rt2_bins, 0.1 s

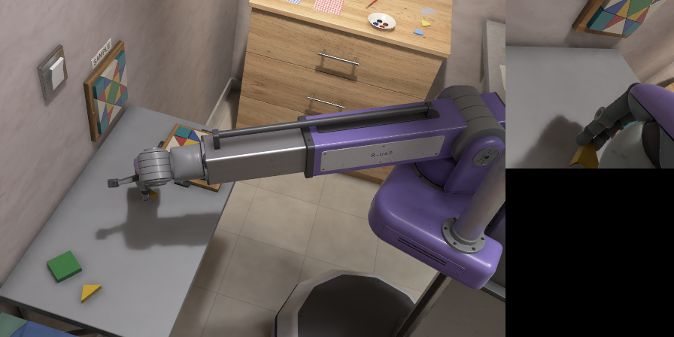R 637 364 55, 0 0 -100, 73 -69 0, 21, tips 15 29 122, 24 62 122, 6 67 123, -8 29 65, -17 31 56. Base. Camera 68 1003 1071, 29 -62 -73, -84 -53 12

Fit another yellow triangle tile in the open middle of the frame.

0 127 117 128 128 128 143 240 128 128 128 128 128 128 128 128 128 128 128 128 128 128 128 128 128 128
